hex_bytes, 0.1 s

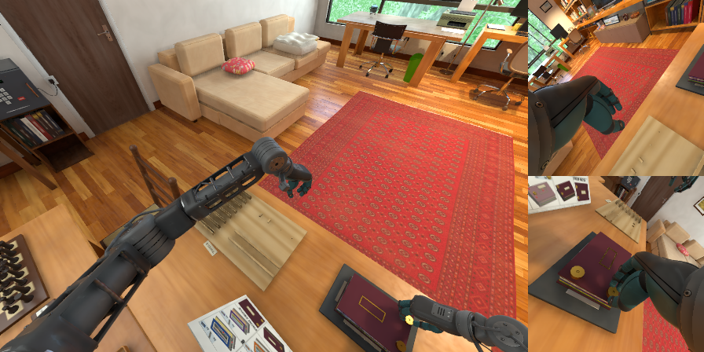R 444 740 76, 1 100 0, -76 1 66, 16, tips 14 30 124, 23 62 125, 6 61 125, -10 43 55. L 108 538 401, -3 100 -1, -90 -3 -43, 20, tips 15 -29 125, 24 -64 126, 6 -65 125, -10 -41 66. Base. Camera 819, 0 75 66, 100 0 0

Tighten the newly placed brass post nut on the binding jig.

8008008007FD803959FB3800800800800800800800800800800800800800800800800800800C99800800800800800800800800800800800800800800800
